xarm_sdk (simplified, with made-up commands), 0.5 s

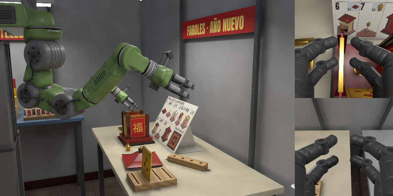R 548 -447 435, 87 0 -50, 0 -100 0, 18, tips 18 -17 147, 18 17 146, -18 17 146, -18 -17 147. L 613 407 208, 71 -3 -70, -4 -100 0, 18, tips 18 17 147, 18 -17 147, -18 -17 147, -18 17 147. Base. Camera 76 -1325 576, 34 93 -17, 94 -35 -2
right.set_servo_cartesian([547.5, -446.6, 435.3, 180.0, -60.0, 0.1])
right.set_gripper_position(118)
right.move_thumb(18.4, -16.7, 146.6)
right.move_index(18.4, 16.8, 146.3)
right.move_middle(-18.4, 17.4, 146.4)
right.move_ring(-18.4, -17.0, 146.6)
left.set_servo_cartesian([613.0, 406.9, 208.0, 179.9, -45.3, -2.1])
left.set_gripper_position(120)
left.move_thumb(18.4, 17.1, 146.7)
left.move_index(18.4, -16.8, 146.6)
left.move_middle(-18.4, -16.9, 146.6)
left.move_ring(-18.4, 17.4, 146.8)
base.move(0.0, 0.0, 0.0)

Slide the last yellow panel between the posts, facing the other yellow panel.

right.set_servo_cartesian([546.8, -447.3, 435.4, 180.2, -60.0, 0.0])
right.set_gripper_position(119)
right.move_thumb(18.4, -16.8, 146.6)
right.move_index(18.4, 16.9, 146.3)
right.move_middle(-18.4, 16.9, 146.3)
right.move_ring(-18.4, -16.7, 146.5)
left.set_servo_cartesian([615.3, 312.3, 239.5, 179.0, -45.1, -9.0])
left.move_thumb(18.4, 17.1, 146.9)
left.move_index(18.4, -16.7, 146.8)
left.move_middle(-18.4, -17.5, 146.8)
left.move_ring(-18.4, 17.2, 147.0)
